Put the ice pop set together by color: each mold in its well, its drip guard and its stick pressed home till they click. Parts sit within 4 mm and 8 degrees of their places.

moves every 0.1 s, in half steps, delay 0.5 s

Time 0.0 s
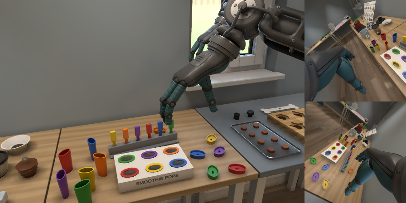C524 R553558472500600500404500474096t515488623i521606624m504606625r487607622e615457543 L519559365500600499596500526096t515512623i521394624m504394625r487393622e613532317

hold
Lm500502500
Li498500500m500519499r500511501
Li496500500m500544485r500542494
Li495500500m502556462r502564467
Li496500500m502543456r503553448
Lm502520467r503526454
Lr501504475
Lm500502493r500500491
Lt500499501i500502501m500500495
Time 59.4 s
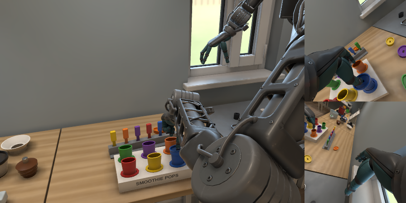C524 R574572524500600500400500501096t515488623i521606624m504606625r487607622e653453515 L515615422496600506524507403038t515490624i515417625m507457574r490460566e527557305

hold
Lt499502502
L504530493
L502512499t498503502
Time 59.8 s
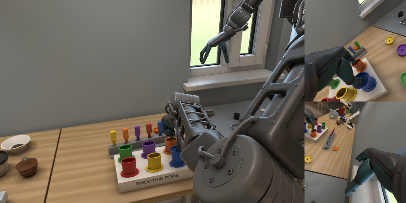C524 R574572524500600500400500501096t515488623i521606624m504606625r487607622e653453515 L515616421497600506523506403036t516488623i515417625m507457574r490460566e527556305

L500492508
L496472517505502503500
L493458529503504503500t500501500
L487468561501510502500t501499499e468508554
L483484593500516500500
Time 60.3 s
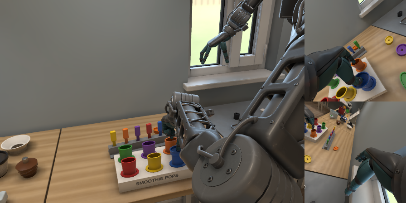C524 R574572524500600500400500501096t515488623i521606624m504606625r487607622e653453515 L515616421497600505524505403036t516488624i515417625m507457574r490460566e527556305

L478492613499522498500
L478498615498524499500
L478498615496526501500
L478500613496528501500
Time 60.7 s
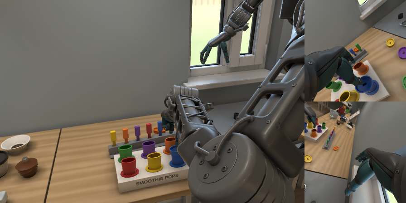C524 R574572524500600500400500501096t515488623i521606624m504606625r487607622e653453515 L514610426496600505521506403039t514490625i515417625m507457574r490460566e523558312

L478500613498528501500
L479504611498526501500
L481526602498522501500
L481552587499520502500
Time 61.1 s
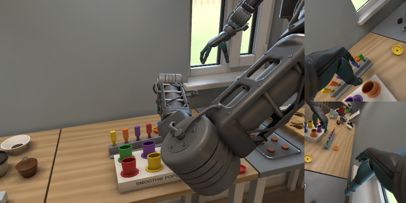C524 R574572524500600500400500501096t515488623i521606624m504606625r487607622e653453515 L509608453498600503502503400038t515489625i515417625m507457574r490460566e515561337

L489576552499514502500
L495586520499508502500
L498582501
L498564499
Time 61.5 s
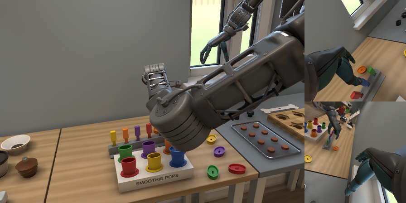C524 R574572524500600500400500501096t515488623i521606624m504606625r487607622e653453515 L505609474499600502484501401038t515489625i515417625m507457574r490460566e513558365

L498544501
L500528500
L501514498
hold
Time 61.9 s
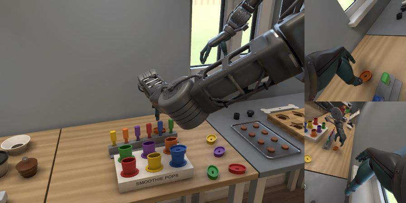C524 R574572524500600500400500501096t515488623i521606624m504606625r487607622e653453515 L503625484498600500475499403038t515489625i515417625m507457574r490460566e520561377

hold
hold
hold
L498512501t500496500i500505500
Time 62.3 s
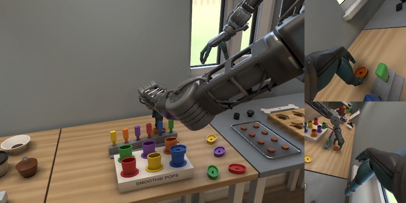C524 R574572524500600500400500501096t515488623i521606624m504606625r487607622e653453515 L503634484498600500475500403038t515489625i515417625m507457574r490460566e522562379

L496524499
L500526500499500498500t500496500i500505500
L500522500t500496500i500505500
L500514500t500496500i500505500
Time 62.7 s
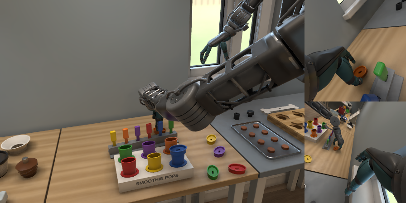C524 R574572524500600500400500501096t515488623i521606624m504606625r487607622e653453515 L503634484498600500475500403038t515489625i515417625m507457574r490460566e522562379

L500508500t500496500i500505500
L500504500t500496500i500505500
Lt500496500i500505500
Lt500496500i500505500
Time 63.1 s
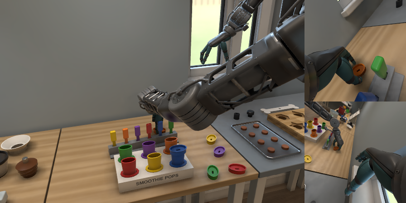C524 R574572524500600500400500501096t515488623i521606624m504606625r487607622e653453515 L503639484499600500475500403029t515484625i515424625m507457574r490460566e525563381

Lt500499500i500503500
Lt500496499i500505499m500500499
Lt500491498i501508498m500500497r500500498
Lt501488497i502511497r500500497
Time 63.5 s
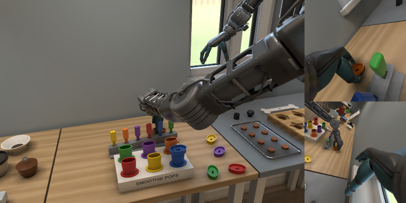C524 R574572524500600500400500501096t515488623i521606624m504606625r487607622e653453515 L503640484498600500475500403023t515481625i515428626m507457574r490460566e525563382

L500496500m500500497
L500472500t501488498i501512497m500500497r500500497
L500442500500496500500m500500497r500500497e470486473
L498410494500490500500m500500497
L500388485500484500500m500500497r500500497
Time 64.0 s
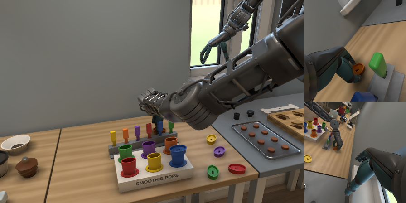C524 R574572524500600500400500501096t515488623i521606624m504606625r487607622e653453515 L503640484498600500475500403020t515479624i515431625m507457572r490460564e525563382

L506386466500480500500
L512400443499476498500i502511498m500500497r500499497
L517436415499474498500
L521472391499474498500m500500497r500499498
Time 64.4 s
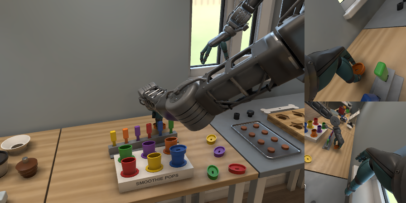C524 R574572524500600500400500501096t515488623i521606624m504606625r487607622e653453515 L503628484498600500479500402020t515479624i515431625m507457569r490460561e520561376

L527494379499474498500
L527500379500474500500
L523502389500478500500m500499499r500499499
L522508399499482498500e521488397
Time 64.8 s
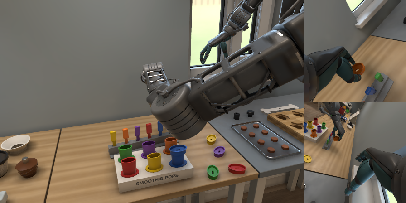C524 R574572524500600500400500501096t515488623i521606624m504606625r487607622e653453515 L505607472498600500496500400020t515478624i515431625m507456565r490459558e512558358

L516518419499486498500
L512526441500490500500
L508528469
L503524487500498500500
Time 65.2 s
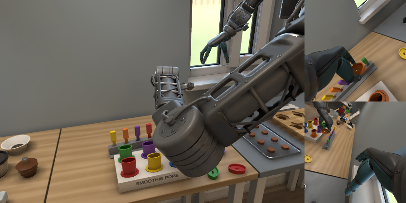C524 R574572524500600499400500501096t515488623i521606624m504606625r487607622e653453515 L510607446498600500515501401020t515478624i515431625m507456563r490458556e515560331

L499514498
hold
L500500500
hold
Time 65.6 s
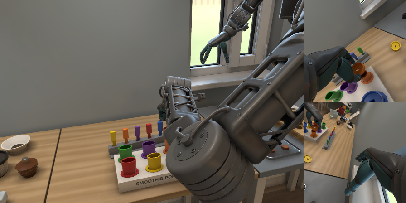C524 R574572524500600500400500501096t515488623i521606624m504606625r487607622e653453515 L513612432498600501523501403020t515478624i515431625m507456563r490458556e520558318

hold
L498504499
L498510499502498501500
L498514499
L500512500
L500512500
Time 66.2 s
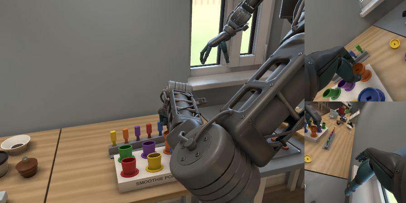C524 R574572524500600500400500501096t515488623i521606624m504606625r487607622e653453515 L513613432498600501523501403020t515478624i515431625m507456563r490458556e520559317

L500514500
hold
hold
L500500500
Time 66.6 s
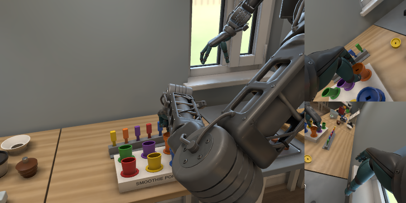C524 R574572524500600500400500501096t515488623i521606624m504606625r487607622e653453515 L512616432497600502524502403020t515478624i515431625m507456563r490458556e521560317

hold
Lt501492499i501509498r500499500
Lt500497500i500503500r500499500
Lt500501500i500499500r500501500
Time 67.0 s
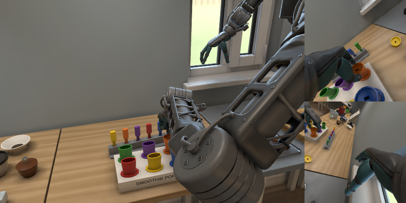C524 R574572524500600500400500501096t515488623i521606624m504606625r487607622e653453515 L512618432497600502524502403021t515479624i515431625m507456563r490457556e522560317

Lt500503500i500497500r500501500
L500500500t500505500i500495500
L500496500t500512500i500487500m500501505r500501504
L500490500t500508500i500489500m500501506r500501505
L500478500i500493500m500500506r500501505
L499470502502502499500m499500506r500501506
L496474517m499500505r500501505
L492482533504500501500m500500504
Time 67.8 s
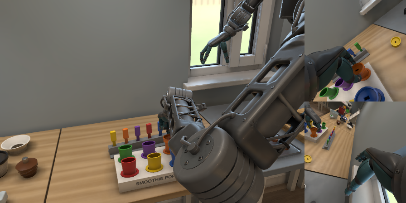C524 R574572524500600500400500501096t515488623i521606624m504606625r487607622e653453515 L512617432497600502524502403027t515482624i515426626m507456563r490458556e522560317

L492492541507500502500r500500502
L493504535506500500500m500500501
L497516519m500500501
L499524504
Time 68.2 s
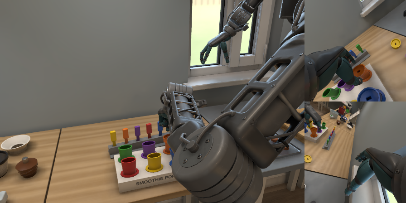C524 R574572524500600500400500501096t515488623i521606624m504606625r487607622e653453515 L512613432497600502523503403038t515489624i515417626m506456571r490460563e520559318

L502530493
L502530491
L501532487
L504538484500498500500
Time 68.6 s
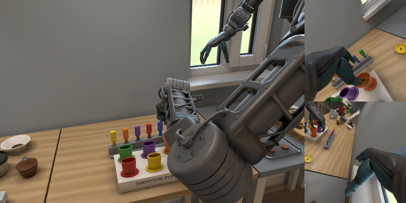C524 R574572524500600500400500501096t515488623i521606624m504606625r487607622e653453515 L511612440497600506523507403038t515490624i515417626m506456574r490460566e520562323

hold
Lt498500501
L506536490502500501500
Lt497501502
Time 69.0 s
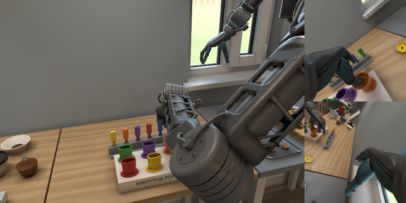C524 R574572524500600500400500501096t515488623i521606624m504606625r487607622e653453515 L510615440497600507523507403038t516490624i515417626m506456574r490460566e521562322

L504532491
L502514499
L502492508502500501500t496503501
L500472508e490490501
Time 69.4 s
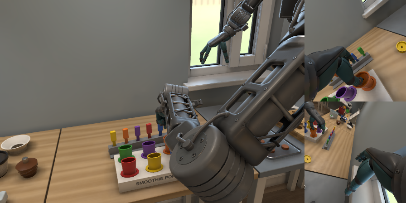C524 R574572524500600500400500501096t515488623i521606624m504606625r487607622e653453515 L510616439497600505524506403036t517488623i515417626m506456574r490460566e521562322

L499452504t499501500
L498446499t501500499
L500450500t502499499
L500472500
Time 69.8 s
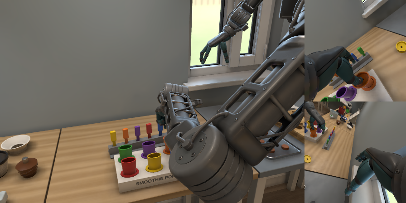C524 R574572524500600500400500501096t515488623i521606624m504606625r487607622e653453515 L511615439497600504524505403037t515488625i515417626m506456574r490460566e520562323

L500494500
hold
L500502500
hold
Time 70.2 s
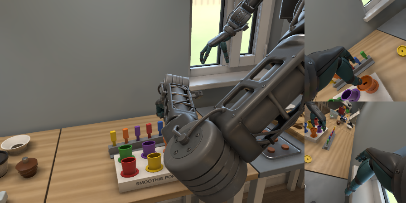C524 R574572524500600500400500501096t515488623i521606624m504606625r487607622e653453514 L510606440497600506524507403038t513490625i515417626m506456574r490460566e518559323

hold
B499499500
B492494501
B481484502
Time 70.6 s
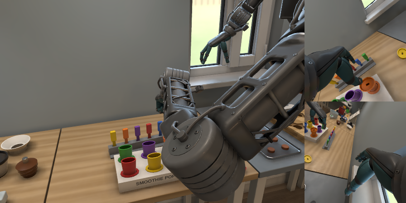C524 R574572524500600500400500501096t515488623i521606624m504606625r487607622e653453514 L511604440497600506524507403037t515489624i515417626m506456574r490460566e517559323

B470475503
B463470503
B464471503
B472477502
B486487501
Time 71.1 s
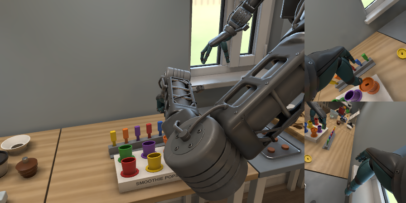C524 R578572525500600499400500501096t515488623i521606624m504606625r487607622e657453516 L514603440496600506524507403037t515489624i515417626m506456574r490460566e522559324

hold
hold
hold
hold
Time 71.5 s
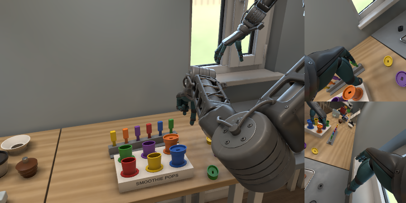C524 R596572529500600500400500500096t515488623i521606624m504606625r487607622e674453521 L534604445497600506525507403037t515489624i515417626m506456574r490460566e541559327

hold
hold
L525500516500492500500
L550500535498480499500
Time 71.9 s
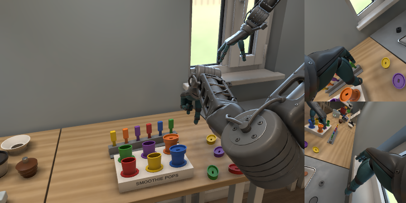C524 R596572529500600500400500500096t515488623i521606624m504606625r487607622e675453521 L534604445496600506525507403037t515489624i515417626m506456574r490460566e542559328

L576502553496466499500
L585510559496452499500
L578536554496442499500
L563566544495440497500
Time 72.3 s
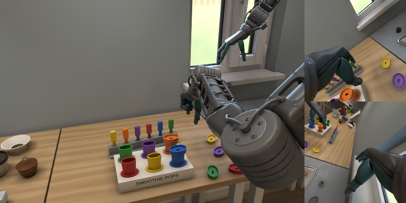C524 R596572529500600500400500500096t515488623i521606624m504606625r487607622e675453521 L535604446496600506527507404037t515489624i515417626m506456574r490460566e543560329

R500500500 L540584529495444497500e566550564
L523592517498450499500e557536545
L508584508498460499500
L505570503498470499500
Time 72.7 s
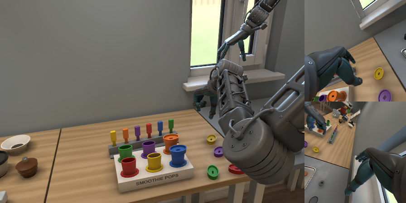C524 R597572530500600500400500500096t515488623i521606624m504606625r487607622e675453521 L554609459497600501562503422037t515489624i515417626m506456574r490460566e552574347

L502550501500482500500
L500534500500490500500
L499516498
hold
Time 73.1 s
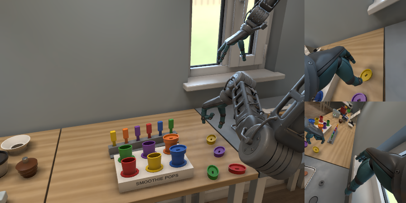C524 R597572530500600500400500500096t515488623i521606624m504606625r487607622e675453521 L558626462499600498583500445037t515489624i515417626m506456574r490460566e565583358

hold
hold
hold
L498514501t500495500i500504500
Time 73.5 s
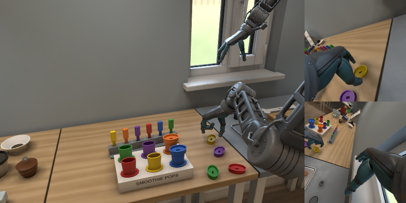C524 R597572530500600500400500500096t515488623i521606624m504606625r487607622e675453521 L559634462499600498588500453037t515489624i515417626m506456574r490460566e569585360

L499526502
L501526502502500501500i500504500
L500522500t500496500i500505500
L499516498500500500500t500496500i500505500
L500510500i500506500
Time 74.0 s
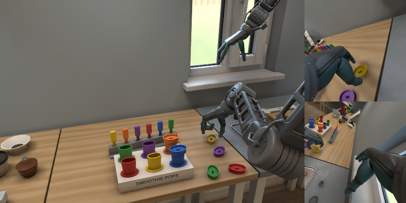C524 R597572530500600500400500500096t515488623i521606624m504606625r487607622e675453521 L559634462499600498588500453037t515489624i515417626m506456574r490460566e569585360

Lt500496500i500506500
Lt500496500i500506500
Lt500496500i500506500
Lt500499500i500502500
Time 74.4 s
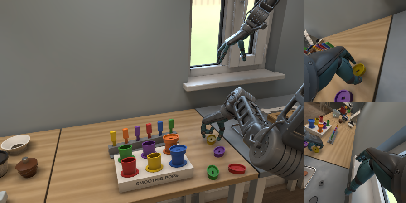C524 R597572530500600500400500500096t515488623i521606624m504606625r487607622e675453521 L558639462499600499588501453029t515484624i515423626m506456574r490460566e570586360

Lt500496499i500505498m500500499
L500496500t501492498i501509497m500500497r500500498
L500472500500502500500t501488498i502512497r500500497e487494499
L498442499500504500500m500500497e478490495
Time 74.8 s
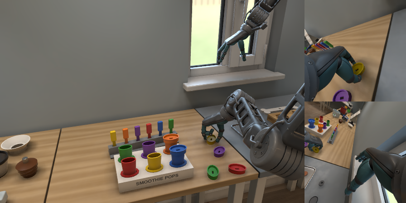C524 R597572530500600500400500500096t515488623i521606624m504606625r487607622e675453521 L559640462499600498588500453022t515480624i515429626m506456574r490460566e571586360

L491412496500512500500m500500497r500500497e470486489
L487394489500518500500m500500497r500500497e463482483
L470392473500524500500m500500497e450474467
L450406457500528500500m500500497r500500497e443466447
